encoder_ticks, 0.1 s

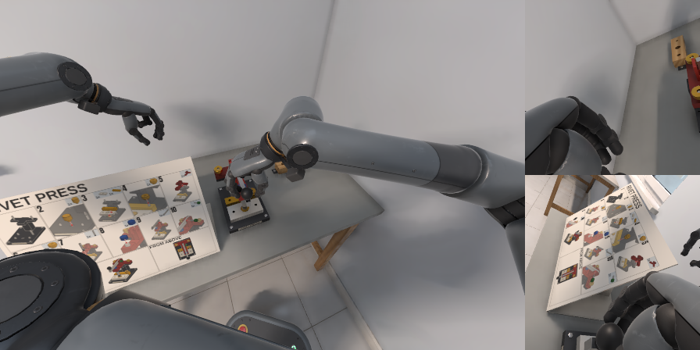R joints 80 43 -63 123 93 -60 -1, 389 121 983, 1 0 -100, -11 99 -1, 35, tips 16 22 123, 26 73 125, 6 73 125, -14 43 57. L joints 71 124 -70 118 119 -49 -10, 482 451 1031, 0 0 -100, -94 33 0, 19, tips 17 -29 123, 25 -65 124, 6 -65 125, -13 -40 66. Torso joints 579. Base. Head 14 46. Camera 128 19 1334, 67 17 -72, 24 -97 0
2959,2538,1332,3452,3108,1365,2042,35,16,22,123,26,73,125,6,73,125,-14,43,57,2860,3461,1251,3395,3400,1488,1929,19,17,-29,123,25,-65,124,6,-65,125,-13,-40,66,579,0,0,2048,2206,2573

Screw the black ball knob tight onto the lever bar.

2954,2454,1382,3312,3302,1237,1668,36,16,21,123,26,73,125,6,73,124,-14,42,62,2860,3461,1251,3394,3401,1488,1927,19,17,-30,123,25,-65,124,6,-65,125,-13,-40,66,579,0,0,2048,2206,2573
